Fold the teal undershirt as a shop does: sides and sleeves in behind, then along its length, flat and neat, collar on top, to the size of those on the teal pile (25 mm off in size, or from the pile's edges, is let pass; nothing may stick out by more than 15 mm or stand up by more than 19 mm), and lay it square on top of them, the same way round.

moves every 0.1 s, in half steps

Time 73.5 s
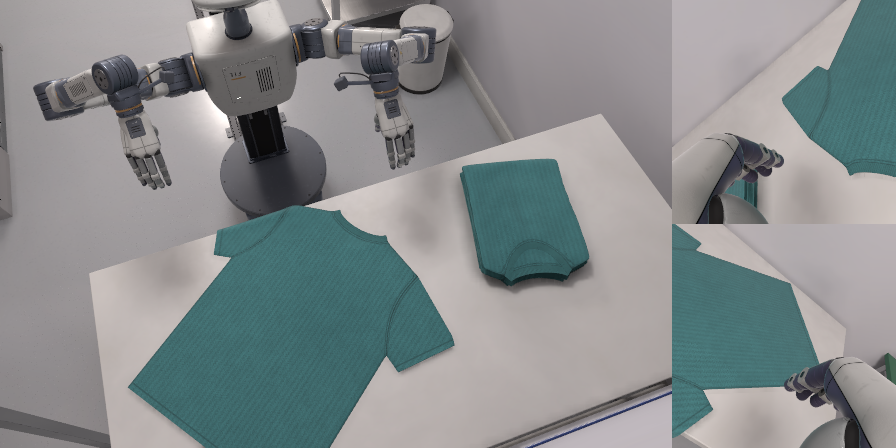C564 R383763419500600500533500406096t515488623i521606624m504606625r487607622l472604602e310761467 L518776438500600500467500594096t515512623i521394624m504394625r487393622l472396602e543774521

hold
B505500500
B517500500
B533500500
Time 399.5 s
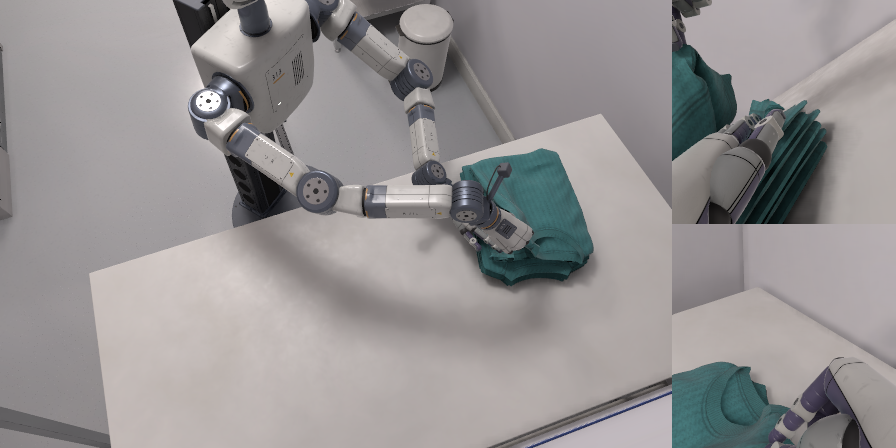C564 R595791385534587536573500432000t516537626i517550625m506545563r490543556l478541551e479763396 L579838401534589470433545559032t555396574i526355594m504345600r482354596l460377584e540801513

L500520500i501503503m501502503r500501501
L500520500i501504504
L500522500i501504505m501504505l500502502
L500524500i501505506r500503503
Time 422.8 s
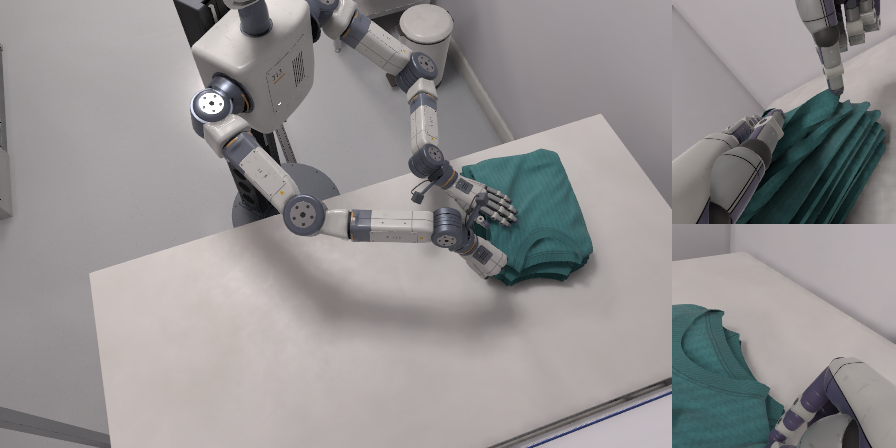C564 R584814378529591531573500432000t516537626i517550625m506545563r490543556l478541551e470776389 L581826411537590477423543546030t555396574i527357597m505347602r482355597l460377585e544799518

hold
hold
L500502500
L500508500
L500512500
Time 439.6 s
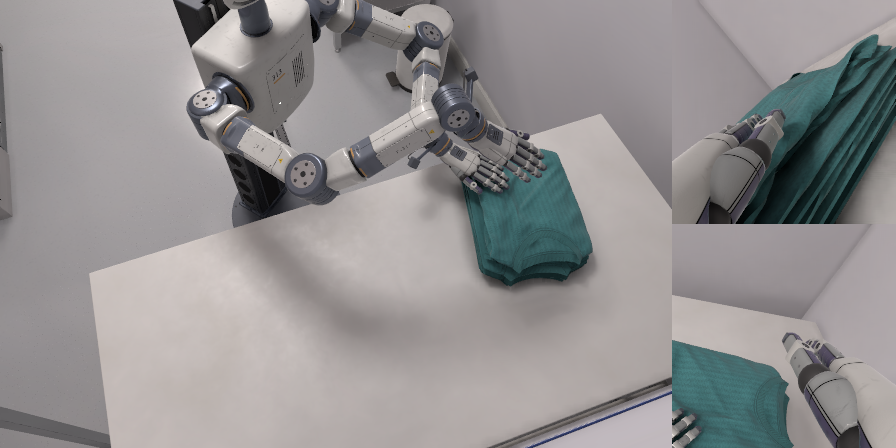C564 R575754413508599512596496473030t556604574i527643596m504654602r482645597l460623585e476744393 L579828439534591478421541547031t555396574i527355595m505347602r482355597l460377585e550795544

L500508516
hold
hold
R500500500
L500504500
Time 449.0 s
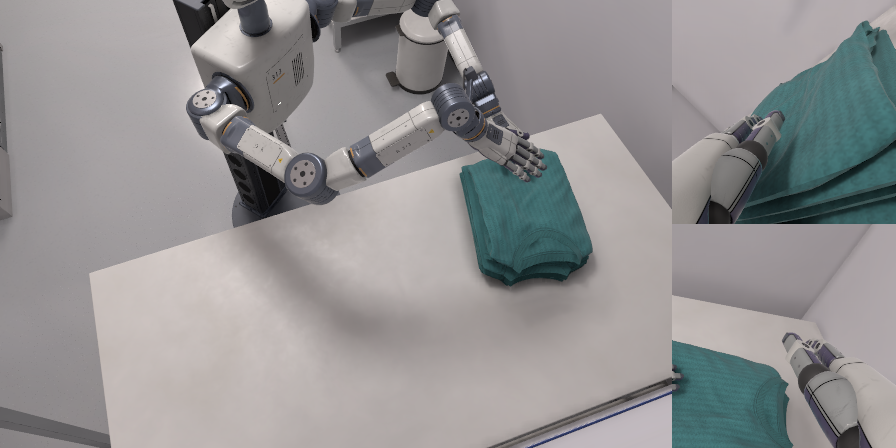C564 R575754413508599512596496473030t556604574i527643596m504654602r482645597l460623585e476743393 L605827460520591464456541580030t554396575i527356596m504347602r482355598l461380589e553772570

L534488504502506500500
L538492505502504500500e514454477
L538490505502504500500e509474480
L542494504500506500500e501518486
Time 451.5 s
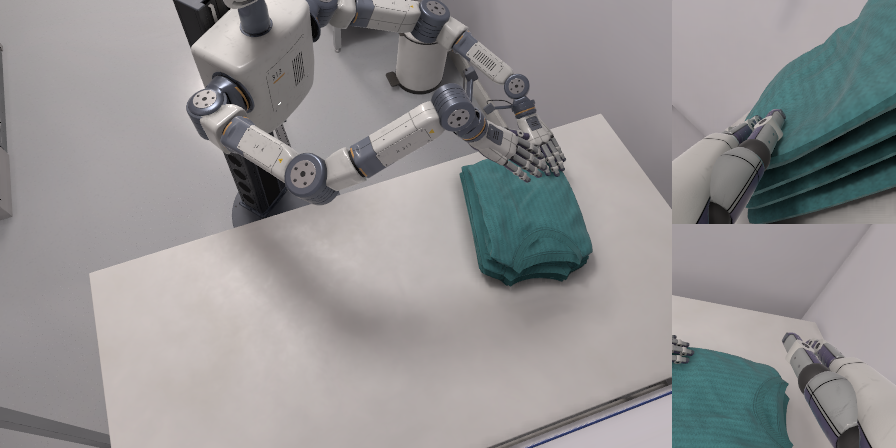C564 R575754413508599512596496473030t556604574i527643596m504654602r482645597l460623585e476743393 L627834462515591462467541585030t555396574i527356596m504346602r482355598l461379588e554783554

L500514500i500501499
L500514500
L500516500i501501500
L500518500i501501499
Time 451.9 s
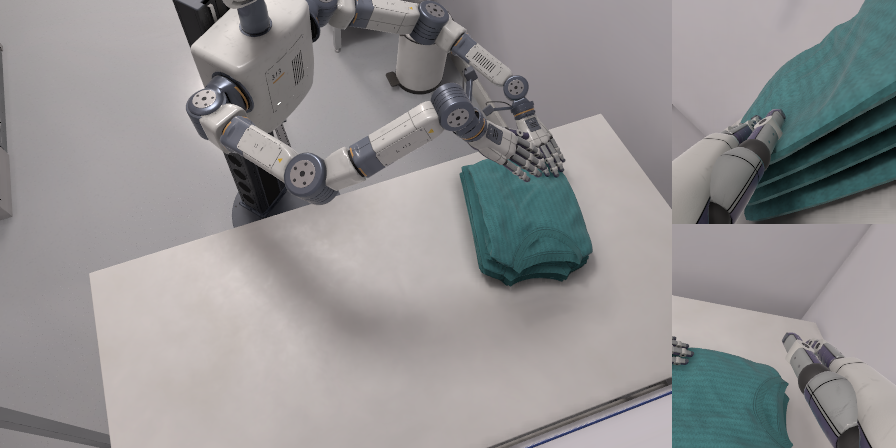C564 R575754413508599512596495473030t556604574i527643596m504654602r482645597l460623585e476743393 L627836462516591461467542585031t555396574i526356596m505346601r482355597l461379588e553785553

L500522500i501501499
L500524500i501501499m499502502
L500526500i501501498
L500528500i501501498m499503503
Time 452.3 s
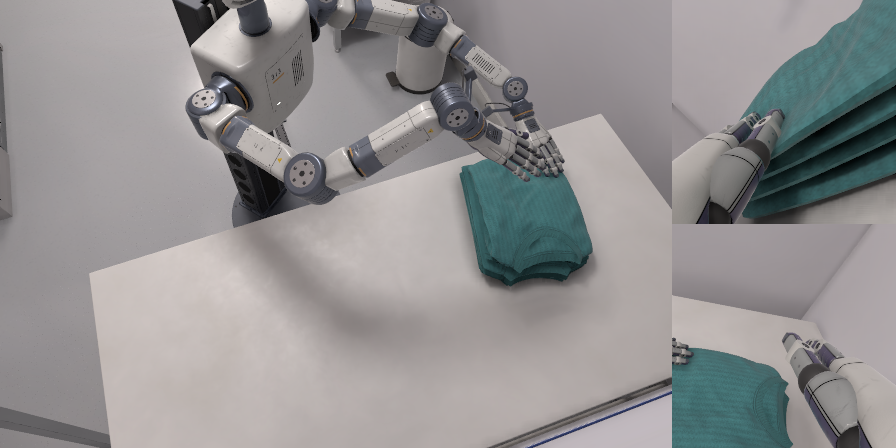C564 R575754413508599512596495473030t556604574i527643596m504654602r482645597l460623585e476743393 L627837462516590460467543584032t555396573i527353592m505344599r482354596l461379588e553786553

L500530500i501502499
L500532500i501501499m499505505
L500534502t501501502i501502502m499506506r500502502
L500538502t502502503i501503504m499506508
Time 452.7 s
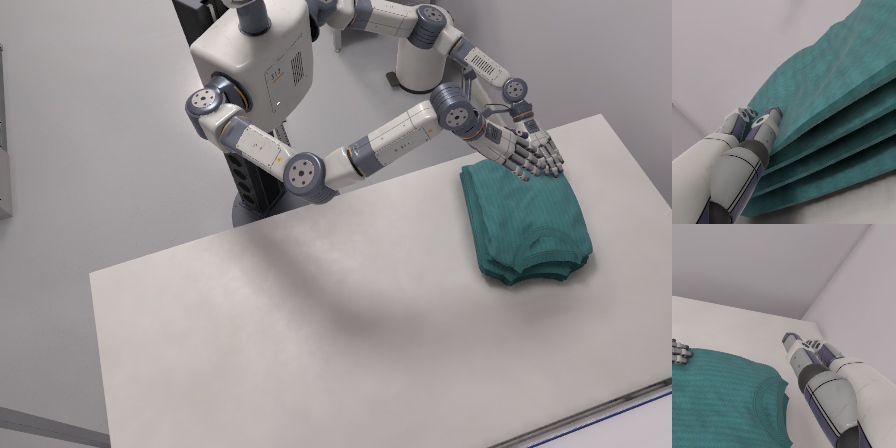C564 R575754413508599512596495473030t556604574i527643596m504654602r482645597l460623585e476743393 L627838462516590459467544584032t555395572i527352588m505344598r482354596l461379588e552788552

L500542500i501504506m499507509r500503503
L500542502i501504507m499508510r500504504
L504506499502500500500t502503504i501505508m499509510
L504506499502500500500i501505508m499509511r500504504
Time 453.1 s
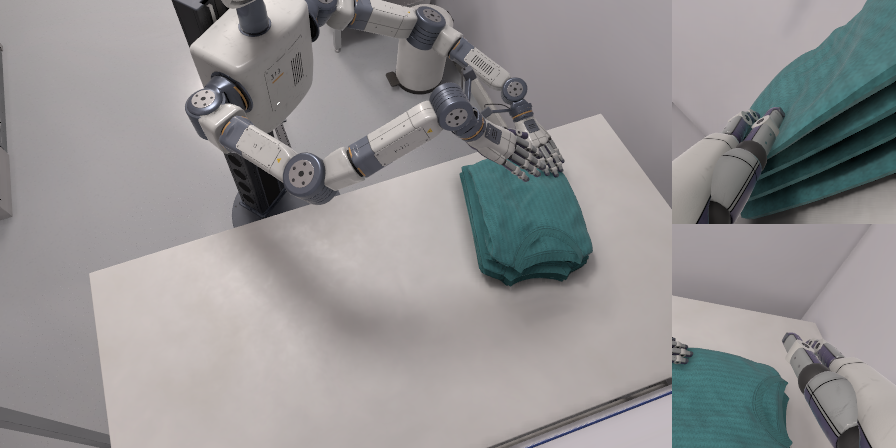C564 R575754413508599512596495473030t556604574i527643596m504654602r482645597l460623585e476743393 L627837462516588456468547582031t556396574i527354593m504347602r483356598l461379588e552789552

L504512499t502504504i501505508m499508509r500503503l500501501
Lt500502503i500506508m499507507r499501502l499498497
Lt500502503i499506508r499501502
Lt500501502i499506507r499500501
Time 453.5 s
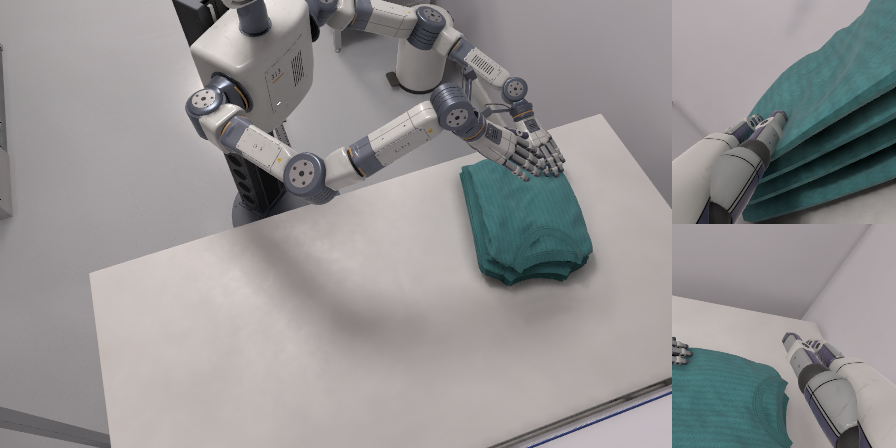C564 R575754413508599512596495473030t556604574i527643596m504654602r482645597l460623585e476743393 L627837462517588456468547582031t556398576i528356596m504348604r482357600l460380588e552789552

Lm500505504
Lt500500501i499504504m500504504r500499499
Lt500499500i499505505
Lm500503503
Li499506506r500500499
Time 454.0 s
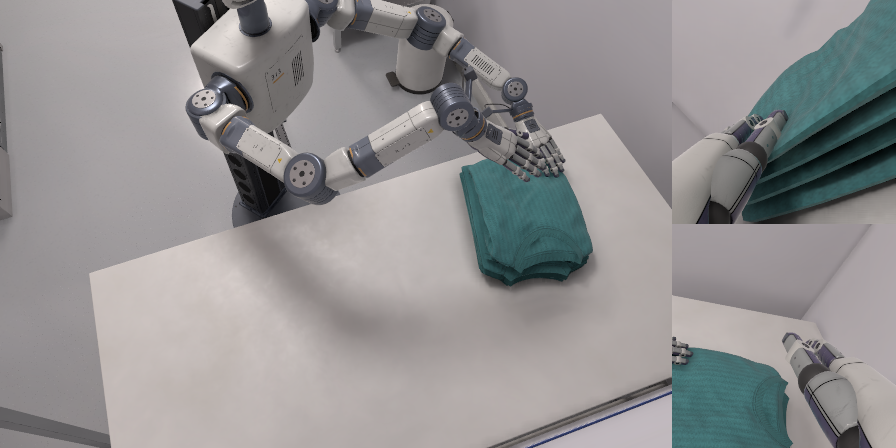C564 R575754413508599512596495473030t556604574i527643596m504654602r482645597l460623585e476743393 L627837462517588456468547582030t556397575i527356596m504348603r482356598l460379588e552789552

Lt499500500m500503503r500500499
Lt501500500r501499499
Lt499500500m501503503
Lm501502503
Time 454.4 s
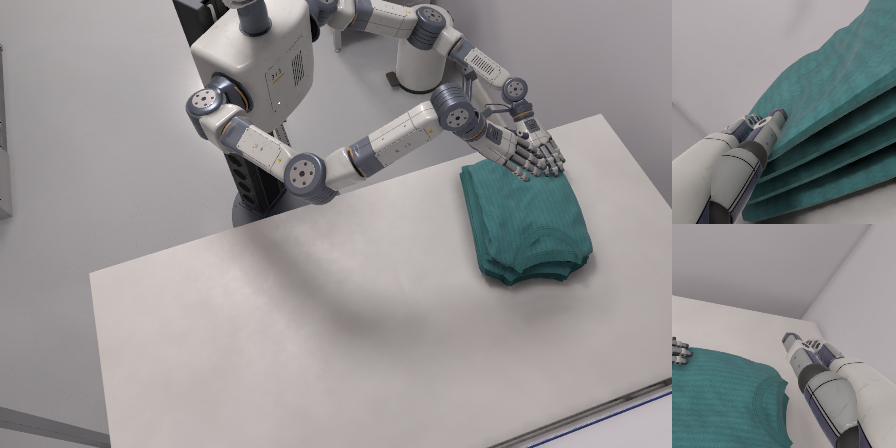C564 R575754413508599512596495473030t556604574i527643596m504654602r482645597l460623585e476743393 L627837462517588456468547582030t557397575i527356596m504348603r483355597l460379588e552789552

Lt498499500i499507507
Li498507507
Lt499500500i498507508
Ll500501501
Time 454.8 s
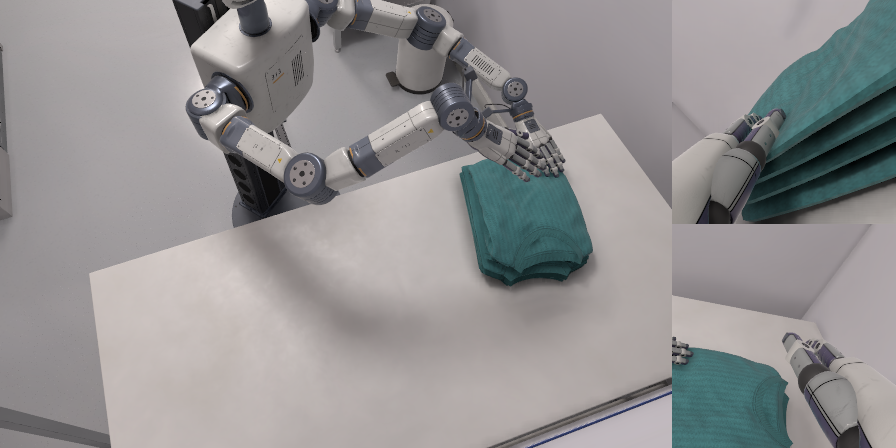C564 R575754413508599512596495473030t556604574i527643596m504654602r482645597l460623585e476743393 L627837462517588456468547582029t555396574i527356596m504347603r483355597l460379588e552789552

Ll500498497
hold
Lt500500501i498508508m501502502
hold
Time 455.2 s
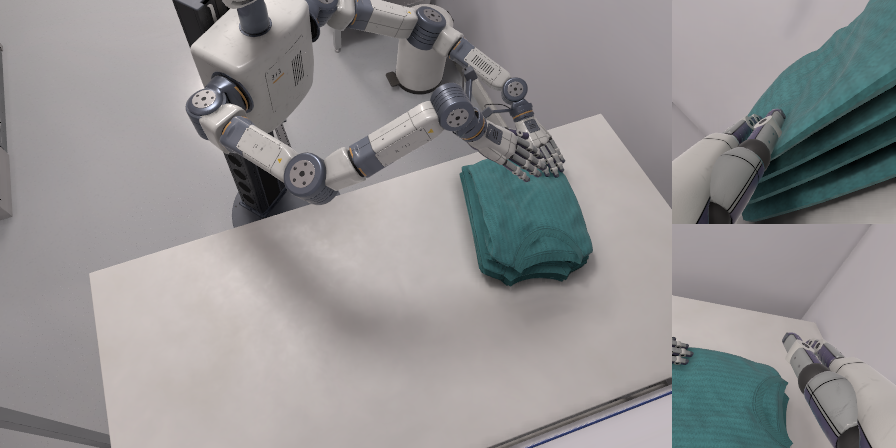C564 R575754413508599512596495473030t556604574i527643596m504654602r482645597l460623585e476743393 L627837462517588456468547582030t556396574i527356596m504347603r483355597l461379588e552789552

hold
hold
Lt501501500i498508508
hold
Lt500500501i498508509
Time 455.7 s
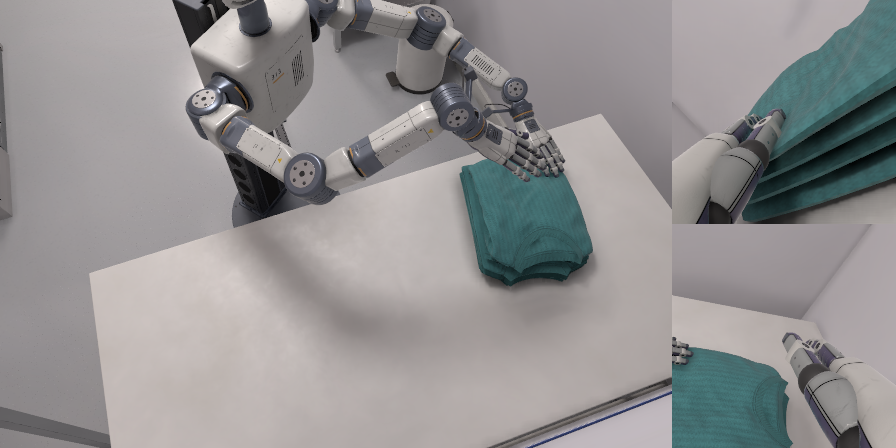C564 R575754413508599512596495473030t556604574i527643596m504654602r482645597l460623585e476743393 L627837462517588456468547582030t556396574i527356596m504347602r483355597l461379588e552789552

hold
hold
Lm501502502
hold
hold
Li498509509m501501501
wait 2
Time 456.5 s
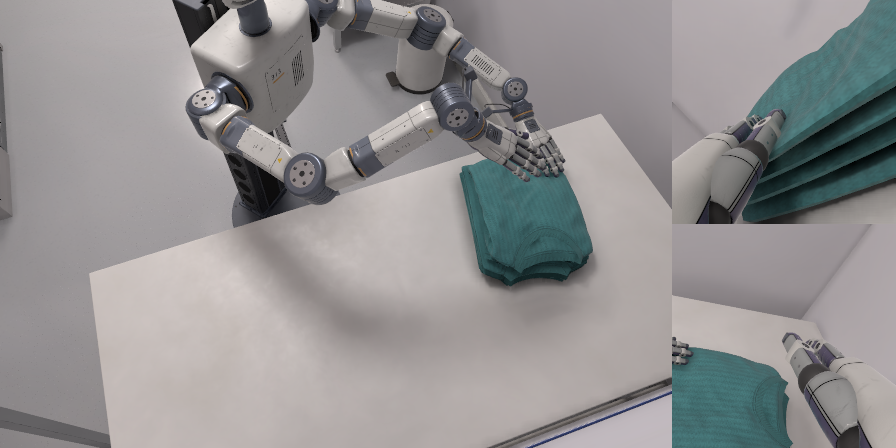C564 R575754413508599512596495473030t556604574i527643596m504654602r482645597l460623585e476743393 L627837462517588456468547582030t556396575i527356597m504347602r483355597l461379588e552789552

Li498509508
hold
hold
Lm500501502
Li498509509
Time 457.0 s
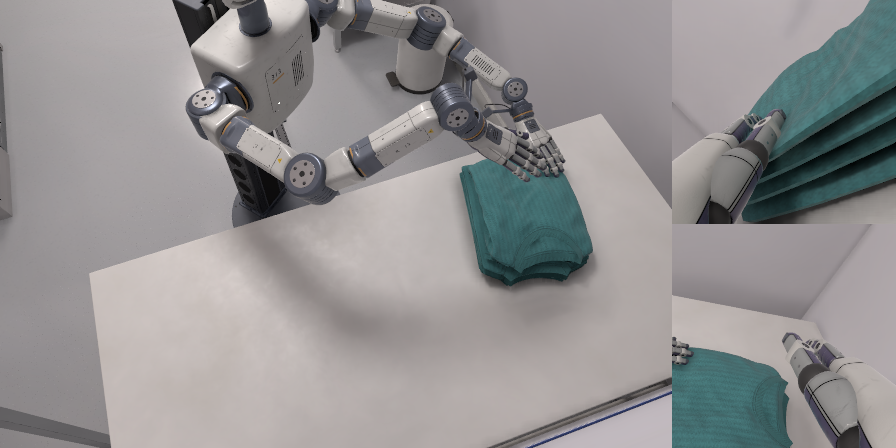C564 R575754413508599512596495473030t556604574i527643596m504654602r482645597l460623585e476743393 L627837461517588456468547582030t556396575i527357596m504346602r483355597l461379588e552789552

hold
Lt500499500
Lm501501501
Li498509510
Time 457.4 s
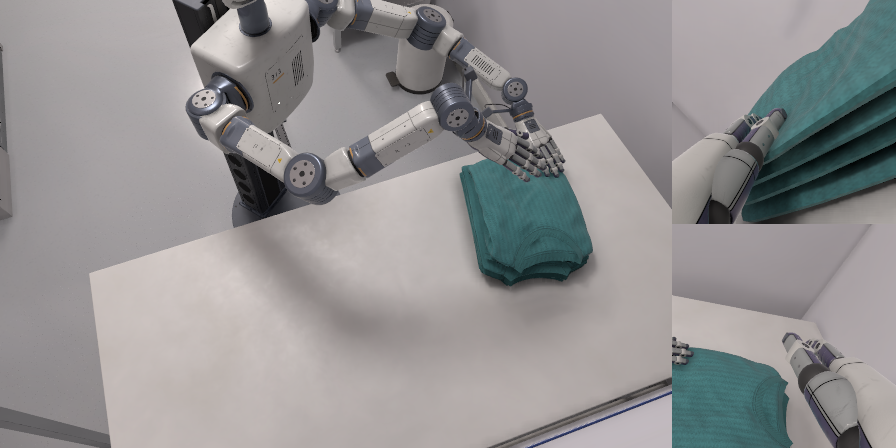C564 R575754413508599512596495473030t556604574i527643596m504654602r482645597l460623585e476743393 L627837461517588456468547582030t557397574i527356596m504346602r483355597l461379588e552789552

Lm501502501
Ll500501501
Lt499500501l499498497
Lt499500501r499500500
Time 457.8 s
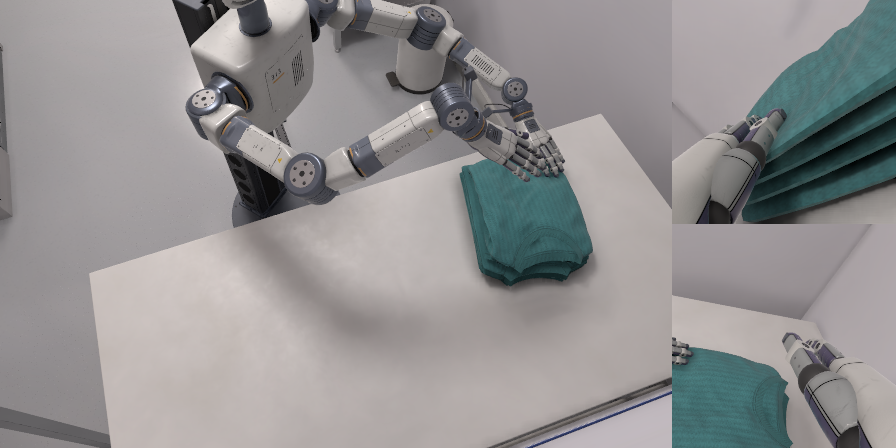C564 R575754413508599512596495473030t556604574i527643596m504654602r482645597l460623585e476743393 L627837462517588456468547582030t556396574i527356597m505347601r483355597l461380589e552789552

Lt499500501m500502502
Lr499501500
hold
Lm500501502
